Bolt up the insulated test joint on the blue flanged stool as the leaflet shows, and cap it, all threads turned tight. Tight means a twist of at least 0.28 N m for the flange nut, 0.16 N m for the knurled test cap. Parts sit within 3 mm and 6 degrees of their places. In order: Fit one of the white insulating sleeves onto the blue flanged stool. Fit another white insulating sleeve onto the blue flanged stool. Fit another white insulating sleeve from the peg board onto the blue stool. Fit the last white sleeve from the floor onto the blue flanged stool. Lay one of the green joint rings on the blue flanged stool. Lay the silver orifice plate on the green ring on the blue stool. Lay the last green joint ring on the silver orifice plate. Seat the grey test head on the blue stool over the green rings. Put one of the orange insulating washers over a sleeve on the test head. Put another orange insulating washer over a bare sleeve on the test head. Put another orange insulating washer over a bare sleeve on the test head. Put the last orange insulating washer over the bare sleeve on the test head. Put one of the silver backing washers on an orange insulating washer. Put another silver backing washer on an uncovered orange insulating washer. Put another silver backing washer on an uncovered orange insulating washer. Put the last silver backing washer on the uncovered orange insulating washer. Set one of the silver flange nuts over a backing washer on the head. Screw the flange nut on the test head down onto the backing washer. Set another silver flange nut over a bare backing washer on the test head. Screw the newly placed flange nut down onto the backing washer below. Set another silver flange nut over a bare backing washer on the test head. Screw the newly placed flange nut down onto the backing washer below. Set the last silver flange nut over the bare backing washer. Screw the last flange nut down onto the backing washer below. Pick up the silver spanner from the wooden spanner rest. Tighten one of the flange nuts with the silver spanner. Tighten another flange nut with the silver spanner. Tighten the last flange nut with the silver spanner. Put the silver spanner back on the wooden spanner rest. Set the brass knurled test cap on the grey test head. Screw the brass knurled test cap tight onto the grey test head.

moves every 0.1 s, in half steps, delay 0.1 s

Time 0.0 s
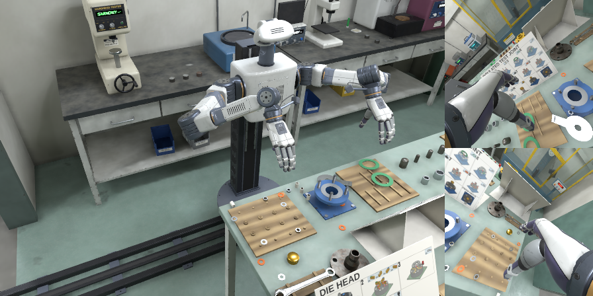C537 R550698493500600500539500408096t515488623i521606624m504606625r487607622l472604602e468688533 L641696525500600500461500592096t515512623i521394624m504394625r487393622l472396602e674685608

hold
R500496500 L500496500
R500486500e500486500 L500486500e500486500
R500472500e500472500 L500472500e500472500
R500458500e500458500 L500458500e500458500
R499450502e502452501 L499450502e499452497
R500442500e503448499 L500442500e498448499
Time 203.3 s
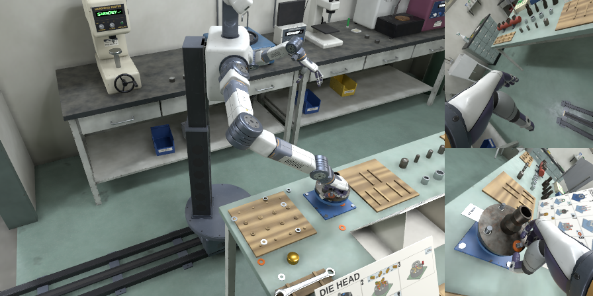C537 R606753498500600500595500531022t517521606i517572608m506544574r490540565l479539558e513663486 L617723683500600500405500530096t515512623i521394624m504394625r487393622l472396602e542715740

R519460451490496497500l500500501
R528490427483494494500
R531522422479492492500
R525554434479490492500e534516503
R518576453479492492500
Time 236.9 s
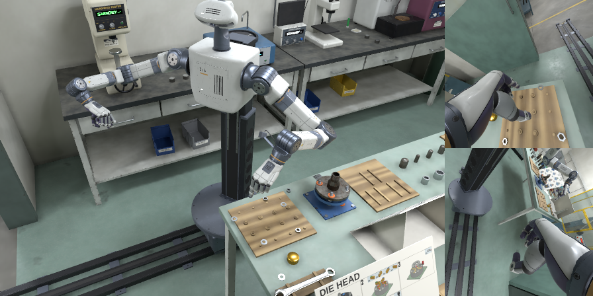C537 R356734595495597475598500480022t516521607i517572608m507544574r490540566l478539560e374703676 L536735489490599510570500571050t515498625i515409628m506456574r490460566l479461559e605721559

L623502493509496509500t500496500i500497499r500500499
L622502501507496508500t500479500i500514501m500500497r500500497l500500498
L623500508508496506500t500498499i500501499m500501500r500501500l500501500
L623500512508496506500t500501493i500503493m500500501r500500501l500500501
L625500513510498507500t500505492i500499491
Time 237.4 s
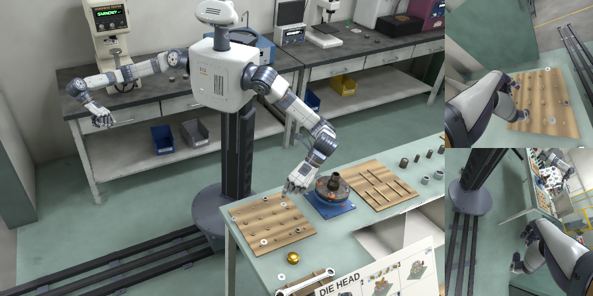C537 R356734595495597475598500480022t516521607i517572608m507544574r490540566l478539560e374703676 L566735489482597516568501574041t516491623i515414625m506457574r490460565l479461559e608722570

L625502513509498509500i500501492
L623502512507498508500t500496497i500503498
L623502512507496508500t500486497i501513499m500500498r500500498l500500498
L623500512508496506500t500496492i500504492m500501500r499500500l500501500
L625500513508496506500i500500492m500500501r500500501
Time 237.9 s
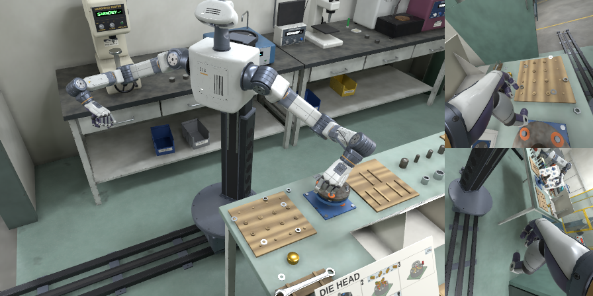C537 R356734595495597475598500480022t516521607i517572608m507544574r490540566l478539560e374703675 L596735493474594521566501575027t515482614i516424616m506456573r490460565l479461559e611719573

L623502512508498506500t500503494i499497493m500500501r500500501l500500501e533446491
L623502512510498507500t500498496i500502496e536434484
L623502512510496507500t501495497i501504497e534428476
L612510516507496508500i501504499e522440468
L600522519507496508500t501496499
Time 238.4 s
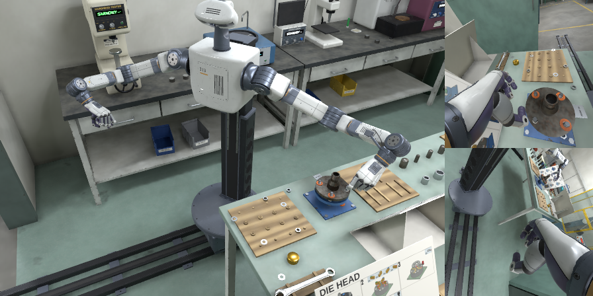C537 R357734595495597475598500480022t516521607i517572608m507544574r490540566l478539560e374703675 L625735496466590527563501577026t516481606i516425608m506456574r490460566l478461560e618705568

L573546528508498506500t500493499i501508498m500500498r500500498l501500498
L547570536508498506500t500500501i500502500m500500499r500500501l501500500
L523594544508498506500t500497499i500505498r500500499l501500500
L510604549507496508500t500502501i499498501m500500501r500500501l500500501
L503606550507496508500
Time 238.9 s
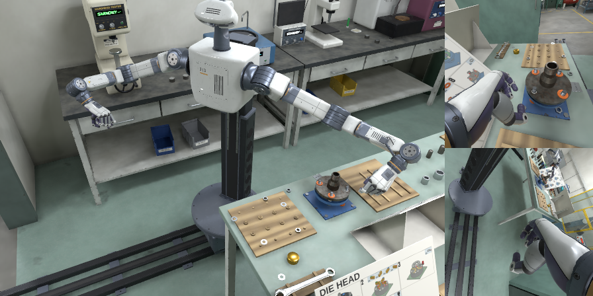C537 R356734595495597475598500480022t516521607i517572608m507544574r490540566l478539560e374703675 L636753505459586531561500579019t516477606i517430607m506457574r490460566l479461559e617704564

L500598547505496507500
L499574535505498504500i500499500
L499550524
L499524511502500501500
L500510504
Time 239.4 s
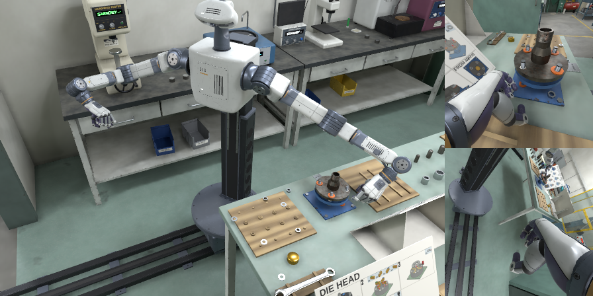C537 R357734595495597475598500481022t516521607i517572608m507544574r490540566l478539560e374703675 L636769514455583533560500580022t516479607i517428608m506456574r490460566l479461560e614709563

hold
hold
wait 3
L486508487
L474516476
L465520467
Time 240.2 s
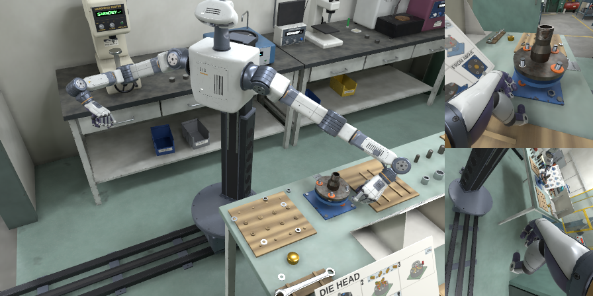C537 R357734595495597475598500481022t516521607i517572608m507544574r490540566l478539560e374703675 L635769513455583533560500580022t516479607i517428608m506456574r490460566l479461560e614709562

L465520467
L466516473
L467514482
L469510490
L471508495
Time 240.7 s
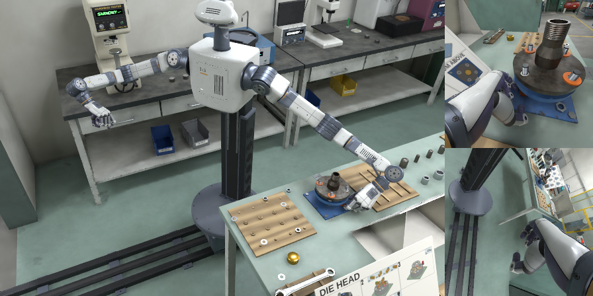C537 R356734595495597475598500481022t516521607i517572608m507544574r490540566l478539560e374703675 L626774506455583534560500580022t516479607i517428608m506456574r490460566l479461560e610716563

L478508500
L485510504
L492508503
hold
hold
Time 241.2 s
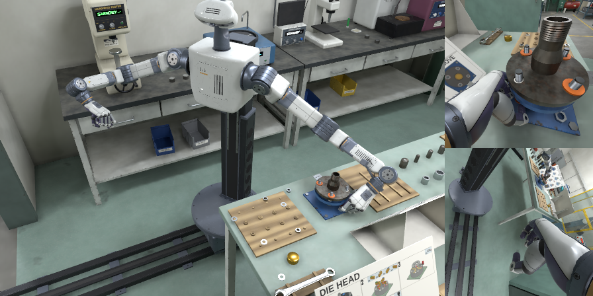C537 R356734595495597475598500481022t516521607i517572608m507544574r490540566l478539560e374703675 L622775506455583533560500580022t517479606i517428607m506456574r490460566l479461560e609718566

Lt500495500i500505500
hold
hold
Li501504500
Lt499498500i500504500
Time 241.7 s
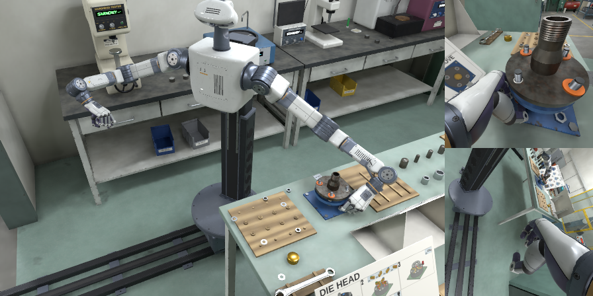C537 R356735595495597475598500480022t516521607i517572608m507544574r490540566l478539560e374703675 L622775506455583533560500580015t518475606i517433607m506456574r490460566l479461560e609718566

Lt499498501i500504501
Lt499497501i500504501
Lt500496500i501504500
Lt499500499i500501499
Lt499497498i500503498m500500499r500500499l500500499
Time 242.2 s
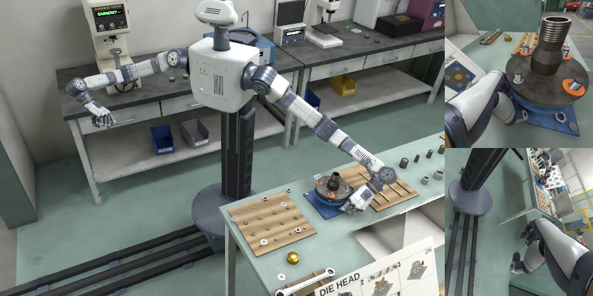C537 R356735595495597475598500481022t516521607i517572608m507544574r490540566l478539560e374703675 L622775506455583533560500580012t518473607i518436608m506457574r490460566l479461560e609718566

Lt500495498i501505498m500500497r500500497l501500497
Lt500494498i501506498
Lm500500497r500500497l501499497
Lm500500497r500500497l501500497
Lm500500497r500500497l500500498
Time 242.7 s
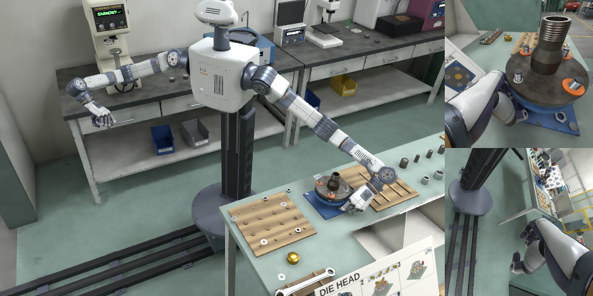C537 R356735595495597475598500481022t516521607i517572608m507544574r490540566l478539560e374703675 L622775506455583533560500580011t518472607i518436608m506456570r490460562l479460556e609718566

Lm500500497r500500497l500500498
hold
Lm500500497r500499497l500499498
L508500502
L522490500m500500497l500499498
L539476506i501507497m500499498r500499499
